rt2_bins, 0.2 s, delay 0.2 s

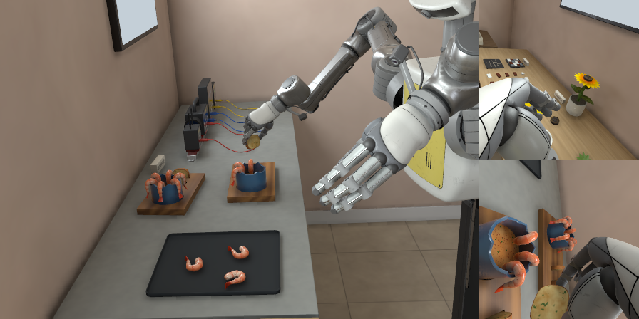R 438 -617 162, 29 -51 -81, 88 47 2, 37, tips 12 11 134, 17 81 135, 7 47 71, -11 46 62. L 461 413 447, 65 -39 -65, -49 -87 3, 104, tips 9 10 133, 25 -112 135, 6 -113 135, -11 -113 131. Camera 675 1113 756, -10 -93 -36, -99 13 -7

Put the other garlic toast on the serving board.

0 127 109 120 116 123 89 201 128 128 128 128 128 128 128 128 128 128 128 128 128 128 128 128 128 128 0 128 128 128 128 128 128 128 128 128 128 128 128
